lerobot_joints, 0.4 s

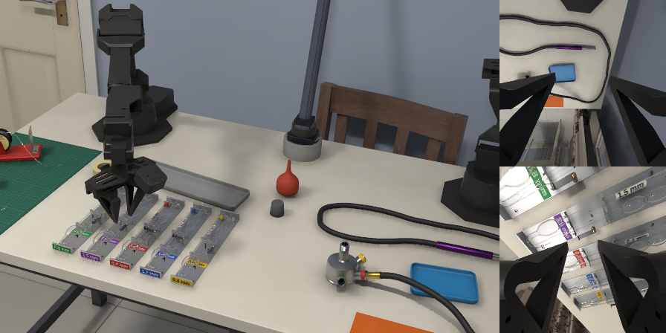R joints 28 34 72 0 73 -43, 511 -235 55, 2 0 -100, -94 34 -2, 36. L joints 3 -18 90 -4 110 3, 300 472 321, -3 7 -100, -3 100 7, 66. Camera 1476 369 807, -82 -29 -49, -35 94 4
{"right_j1.pos": 27.6, "right_j2.pos": 34.0, "right_j3.pos": 72.1, "right_j4.pos": -0.4, "right_j5.pos": 73.0, "right_j6.pos": -42.6, "right_grip.pos": 55, "left_j1.pos": 2.8, "left_j2.pos": -18.4, "left_j3.pos": 90.1, "left_j4.pos": -4.2, "left_j5.pos": 110.1, "left_j6.pos": 2.9, "left_grip.pos": 100}

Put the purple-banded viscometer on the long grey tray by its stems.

{"right_j1.pos": 27.0, "right_j2.pos": 29.9, "right_j3.pos": 78.5, "right_j4.pos": -0.7, "right_j5.pos": 71.3, "right_j6.pos": -6.6, "right_grip.pos": 55, "left_j1.pos": 2.8, "left_j2.pos": -18.4, "left_j3.pos": 90.1, "left_j4.pos": -4.2, "left_j5.pos": 110.1, "left_j6.pos": 2.9, "left_grip.pos": 100}
